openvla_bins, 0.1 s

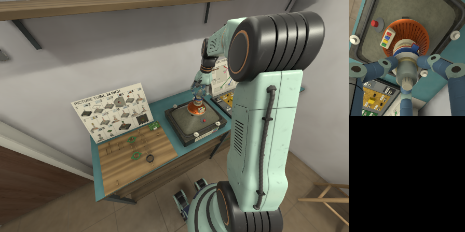R 152 -134 700, -3 64 77, -48 -69 55, 33, tips 0 -23 146, 22 13 147, -23 12 147. Base. Camera 739, 0 -63 -77

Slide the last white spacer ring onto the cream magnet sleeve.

128 130 130 128 129 127 33 128 128 128 128 128 128 128 128 128 128 128 128
